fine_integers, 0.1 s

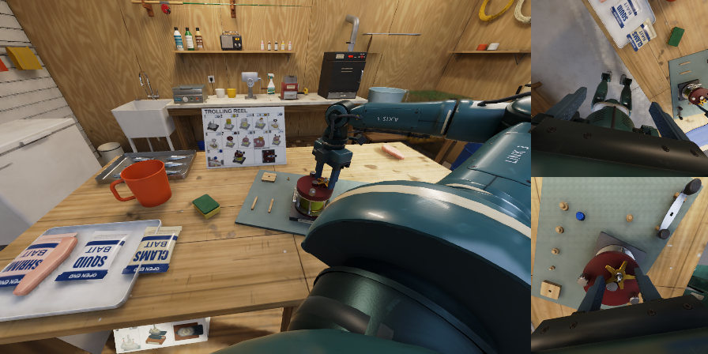R 262 -536 156, 0 1 -100, -93 38 0, 52. L 352 20 513, 0 0 -100, 0 -100 0, 110. Base. Head -47 35. Camera 89 -65 493, 55 -60 -57, -74 -68 0
26213,-53624,15649,-17504,25997,96,5168,35213,1956,51253,31408,-8,10,11000,0,0,0,-8278,6094

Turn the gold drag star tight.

26199,-53628,15650,-17635,25911,90,6668,35200,1944,51253,31410,-8,11,11000,3,2,1,-8275,6093
